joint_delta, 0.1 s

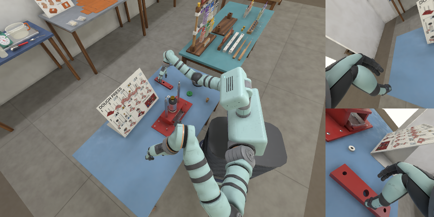R joints 64 44 23 58 107 -137 -16, 631 -425 64, 0 1 -100, 49 87 0, 59, tips 13 3 105, 17 75 106, 4 75 106. L joints 145 93 -81 109 137 -128 110, 498 309 383, 0 0 -100, -93 -37 0, 33, tips 12 -17 104, 17 -62 105, 4 -62 105. Torso joints 104. Base. Camera 411 485 1019, 14 -53 -83, -98 -19 -5

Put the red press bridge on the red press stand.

R499503503493495502489499t500500500i500500500m500500500 L500500500500500500500501t500500500i500500500m500499500 B500500500
